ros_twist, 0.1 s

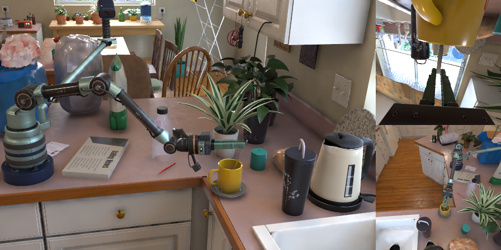R 679 324 181, 90 43 10, -43 90 -1, 10. Camera 1172 -802 743, -49 79 -38, 84 54 2

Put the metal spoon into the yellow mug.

twist: {linear: {x: -0.003, y: -0.001, z: -0.043}, angular: {x: 0.00, y: 0.00, z: 0.00}}
gripper: {position: 0.034}
